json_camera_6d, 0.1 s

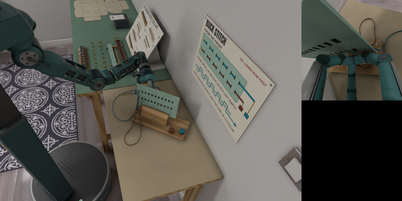R -15 -3 1043, 7 99 -8, -36 10 93, 0, tips 0 -4 137, 10 6 137, -7 4 137. Base. Camera 889, 4 -67 -74
{"arm": {"position": [-0.015, -0.003, 1.043], "rotation": [-0.932, 0.035, -0.361, -0.357, 0.100, 0.929], "gripper": 0.000, "thumb": [0.000, -0.004, 0.137], "index": [0.010, 0.006, 0.137], "middle": [-0.007, 0.004, 0.137]}, "base": [0.000, 0.000, 0.000]}

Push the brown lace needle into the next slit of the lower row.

{"arm": {"position": [-0.015, 0.000, 1.042], "rotation": [-0.931, 0.033, -0.362, -0.358, 0.100, 0.929], "gripper": 0.000, "thumb": [0.000, 0.006, 0.130], "index": [-0.001, 0.000, 0.128], "middle": [0.007, -0.003, 0.127]}, "base": [0.000, 0.000, 0.000]}
